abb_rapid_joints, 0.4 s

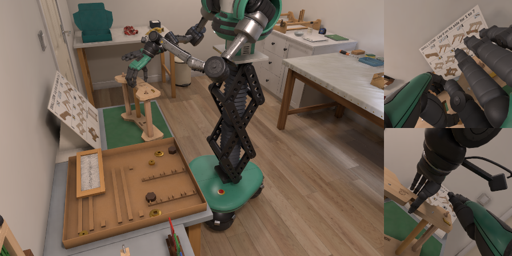R joints 14 36 -42 123 -10 -57 51, 477 -78 262, 46 9 -88, 86 18 47, 29, tips 56 104 74, 27 143 97, 5 153 102, -18 145 98, -39 121 88. L joints 39 13 -51 95 3 -94 63, 514 29 239, 2 0 -100, -96 -27 -2, 58, tips 15 -11 124, 22 -83 125, 4 -84 126, -13 -84 122, -27 -79 109. Torso joints 435. Base. Camera 643 1254 750, -26 -80 -54, -95 31 0
T_ROB_R: MoveAbsJ [13.9,36.1,-42.3,122.8,-9.7,-56.8,50.6], vmax, fine, tool0;
T_ROB_R: g_MoveTo 29.3;
T_ROB_R: Set_thumb [55.6,103.9,74.3];
T_ROB_R: Set_index [27.1,143.3,97.3];
T_ROB_R: Set_middle [4.7,153.0,102.4];
T_ROB_R: Set_ring [-17.9,144.5,97.6];
T_ROB_R: Set_little [-39.3,120.9,87.9];
T_ROB_L: MoveAbsJ [38.9,12.5,-50.8,94.7,3.3,-93.7,63.2], vmax, fine, tool0;
T_ROB_L: g_MoveTo 58.0;
T_ROB_L: Set_thumb [15.1,-10.6,124.3];
T_ROB_L: Set_index [21.5,-83.3,125.4];
T_ROB_L: Set_middle [3.8,-83.9,126.0];
T_ROB_L: Set_ring [-12.6,-84.0,122.2];
T_ROB_L: Set_little [-27.4,-78.9,109.1];
Set_torso [435.2];
Set_base [0.0,0.0,0.0];

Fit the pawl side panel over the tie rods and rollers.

T_ROB_R: MoveAbsJ [13.8,36.1,-42.3,122.9,-9.8,-56.8,50.6], vmax, fine, tool0;
T_ROB_R: Set_thumb [56.0,104.1,74.4];
T_ROB_R: Set_index [27.1,143.3,97.2];
T_ROB_R: Set_ring [-17.7,144.4,97.5];
T_ROB_R: Set_little [-40.3,122.8,85.2];
T_ROB_L: MoveAbsJ [37.9,13.1,-50.6,95.5,2.9,-92.6,63.9], vmax, fine, tool0;
T_ROB_L: g_MoveTo 43.1;
T_ROB_L: Set_thumb [16.4,-45.7,116.3];
T_ROB_L: Set_index [20.5,-64.0,122.2];
T_ROB_L: Set_middle [4.4,-72.9,124.3];
T_ROB_L: Set_ring [-12.1,-79.1,121.9];
T_ROB_L: Set_little [-27.7,-79.5,109.2];
Set_base [-0.1,0.0,0.0];
